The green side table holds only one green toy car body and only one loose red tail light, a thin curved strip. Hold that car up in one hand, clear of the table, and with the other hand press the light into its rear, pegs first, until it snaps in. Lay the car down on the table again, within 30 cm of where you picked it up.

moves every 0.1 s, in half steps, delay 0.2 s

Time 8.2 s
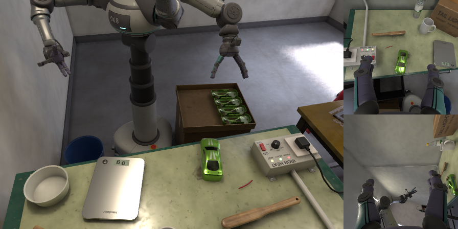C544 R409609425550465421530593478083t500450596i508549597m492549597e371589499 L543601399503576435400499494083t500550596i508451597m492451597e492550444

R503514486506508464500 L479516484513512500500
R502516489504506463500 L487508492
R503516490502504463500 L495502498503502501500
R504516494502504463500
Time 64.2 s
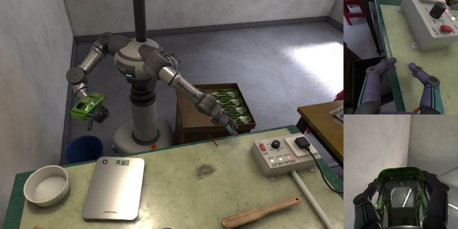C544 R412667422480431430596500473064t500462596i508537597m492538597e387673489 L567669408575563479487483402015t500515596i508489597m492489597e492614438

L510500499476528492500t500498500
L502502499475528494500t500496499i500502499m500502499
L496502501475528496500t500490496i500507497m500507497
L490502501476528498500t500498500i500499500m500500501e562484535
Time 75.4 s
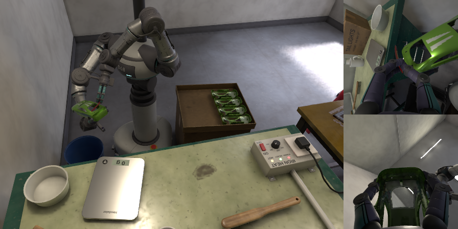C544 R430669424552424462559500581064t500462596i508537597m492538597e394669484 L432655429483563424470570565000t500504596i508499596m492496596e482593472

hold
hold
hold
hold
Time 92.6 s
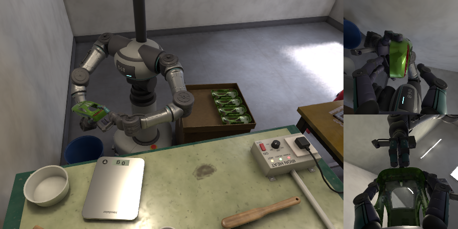C544 R430669424552424462559500581064t500462596i508537596m492538597e394669484 L435665421421524556481403515054t500533596i508467596m492468596e514656429

L527492482e507504502
L521492486e505506502
L511496494
L504498499
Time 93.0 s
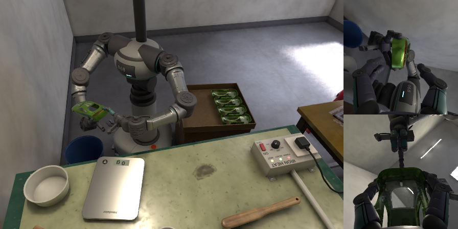C544 R430669424552424462559500581064t500462596i508537596m492538597e394669484 L441663417421524556481403515054t500533596i508467596m492468596e516657430

hold
hold
R500500500503500503500 L500496500494502502500t500501500i500499500m500499500
R500502500504500505500 L498492501490506501500t500505500i500496500m500495500
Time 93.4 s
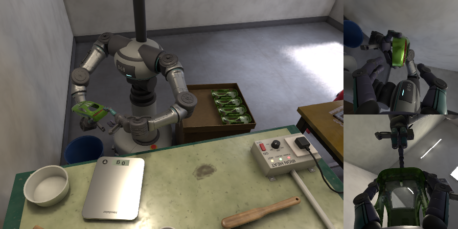C544 R430669424552424462559500581064t500462596i508537596m492538597e394669484 L441663417421524556481403515054t500533596i508467596m492468596e516657430

R500504500505500507500 L496488501482512502500t500508500i500492500m500492500
R500504500507500508500 L497484503476516504500t500511500i500490500m500490500
R501504502508500510500 L497480503472518506500t500510500i500489500m500489500
R499504503506500511500 L495480504470520506500t500510500i500490500m500490500
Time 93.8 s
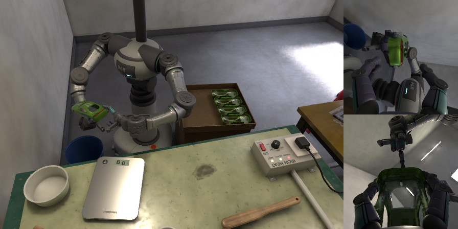C544 R430670424555428459559499581064t500462596i508537596m492538597e392668484 L441661417425530559485405528068t500540596i508460597m492461597e514655429

R498504501507500508500 L494480502470520504500
R500504500507500508500 L496480501470520504500
R501504502508500510500 L495482504470520506500
R499504503505500509500 L493484505470520506500
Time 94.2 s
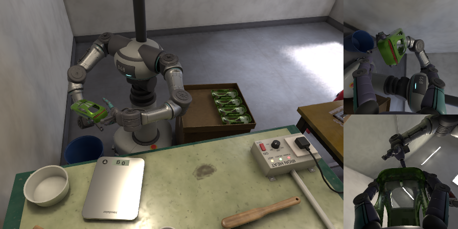C544 R430671424560433456559499581064t500462596i508537596m492538597e390666485 L440657418432540562494414550083t500550596i508450596m492450597e509652428

R500504500505500509500 L493484505470520504500
R500502500505498507500 L493486505470520504500
L492490507472520506500
R500500500 L492492507472520506500
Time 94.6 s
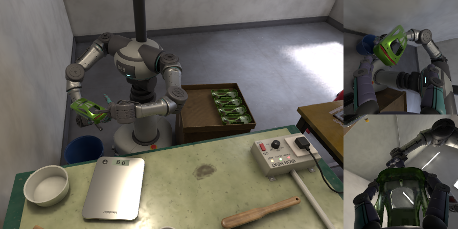C544 R430672424564439453558499581064t500462596i508537596m492538597e388664485 L438654418440551561506427568083t500550596i508450596m492450597e505648427

L490494508470518506500
L488496508470518506500
L488498508470520506500
L489500510470520504500
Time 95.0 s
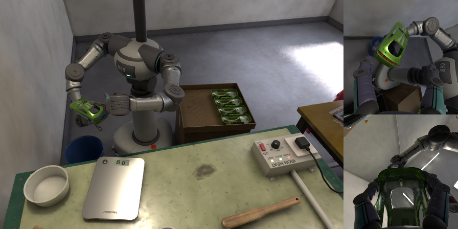C544 R430672424564439453558499581064t500462596i508537596m492538597e388664485 L436653420445562557520443580083t500550596i508450596m492450597e502645427

L487502511470520504500
L485504512470520506500
L485506512470520506500
L485508512470520504500
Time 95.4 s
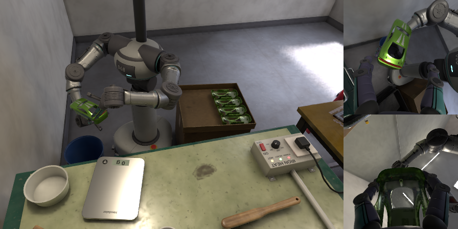C544 R430672424564439453558499581064t500462596i508537596m492538597e388664485 L434654422451571550535463586083t500550596i508450596m492450597e499643427

L485508512470518504500
L486508514472518506500
L486508514472520506500
L485508512474518505500
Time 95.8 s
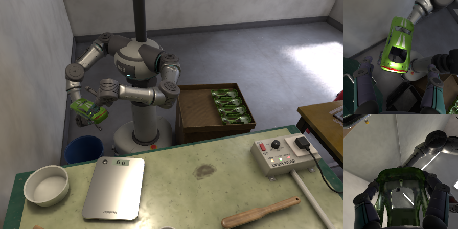C544 R430672424564439453558499581064t500462596i508537596m492538597e388664485 L430656424454579540548484586083t500550596i508450596m492450597e498642427

L488506508480514505500
L494504506486508503500
L497502503492504501500
hold
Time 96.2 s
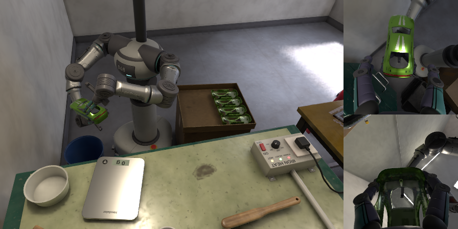C544 R430672424564439453558499581064t500462596i508537596m492538597e388664485 L428657426456584532557499582083t500550596i508450596m492450597e497642427

hold
L491508505
L483518512
L471532521497500499500
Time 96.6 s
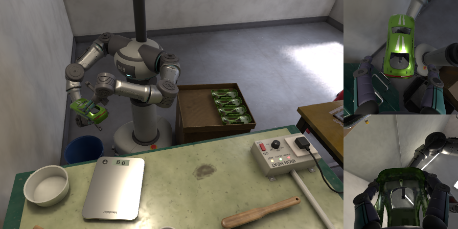C544 R430672424564439453558499581064t500462596i508537596m492538597e388664485 L427658426456584531558500582083t500550596i508450596m492450597e496642427

L462544524
L466546523497500499500
L473540518
L481530513
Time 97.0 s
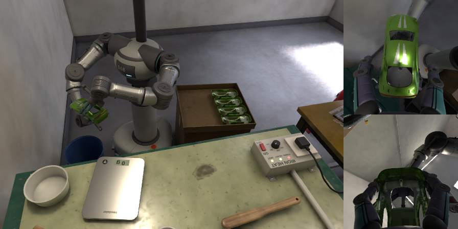C544 R430672424564439453558499581064t500462596i508537596m492538597e388664485 L420666431456585530558501582083t500550596i508450596m492450597e492645427

L488522508
hold
L499504503
hold
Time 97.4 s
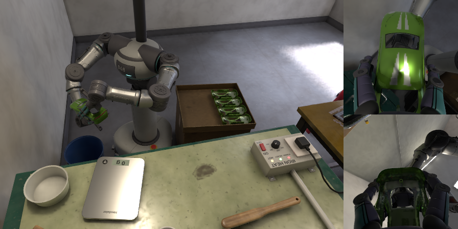C544 R430672424564439453558499581064t500462596i508537596m492538597e388664485 L417671433457585530558501582083t500550596i508450596m492450597e490647428

Rt500537492i500472497m500467497
L500498500t500498500i500502500m500502500
Lt500495500i500506500m500505500
Lm500505500
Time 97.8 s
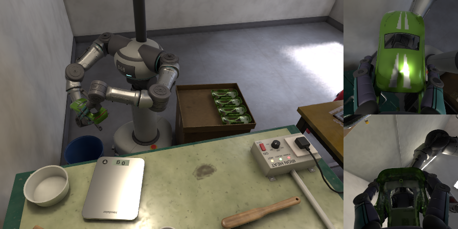C544 R430672424564439453558499581064t500462596i508537597m492538597e388664485 L417672433457585530558501582083t500550596i508451597m492451597e490647428

Lt500496500i500505500m500505500
Lt500496500i500505500m500505500
Lt500496500i500505500m500505500
Li500505500m500504500
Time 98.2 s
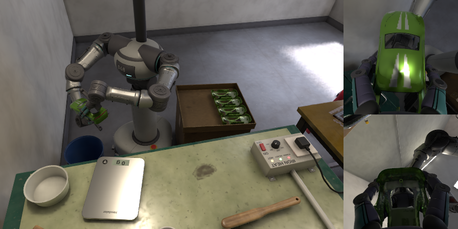C544 R430672424564439453558499581064t500462596i508537597m492538597e388664485 L417671433457585530558501582074t500544596i508458597m492458597e490647428

Lt500497500i500501500m500504500
Lt500497500i500499500m500505500
Lt500496501i500505501m500504501
Lt500484501i500515501m500513501
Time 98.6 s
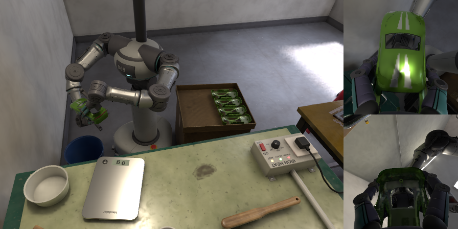C544 R430672424564439453558499581064t500462596i508537597m492538597e388664485 L417671433457585530558501582069t500541596i508459597m492461597e490647428

Lt500473499i500523500m500522500
Lt500470497i500525499m500525499
Lt500469496i500526498m500526498
R500498500501500502500
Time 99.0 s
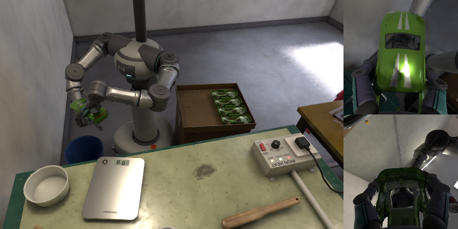C544 R430672424564439453558499581064t500462596i508537597m492538597e388664485 L417671433457585530558501582065t500539597i508461597m492462597e490647428

hold
hold
Rt500520499i500485500m500483501
Rt500501500i500500501m500500501
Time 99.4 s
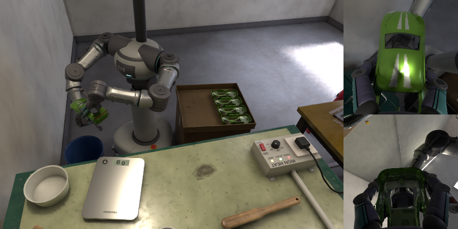C544 R430672424564439453558499581064t500462596i508537597m492538597e388664485 L417671433456585530558501582065t500538597i508461597m492462597e490647428

Rt500499500i500501500m500501500
hold
Rt500500501i500501500m500499500
Rt500500501m500500501
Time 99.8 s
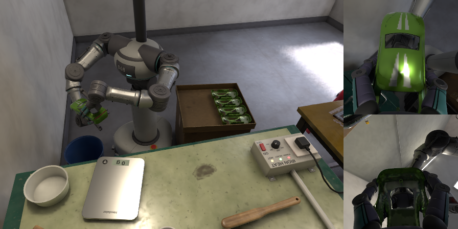C544 R430672424564439453558499581069t500460596i508539597m492541597e388664485 L417672433457585530558501582065t500538597i508461597m492462597e490647428

Rt500496500i500504500m500504501
Rt500492499i500507500m500509500
Rt500491499i500509500m500509499
Rm500507499
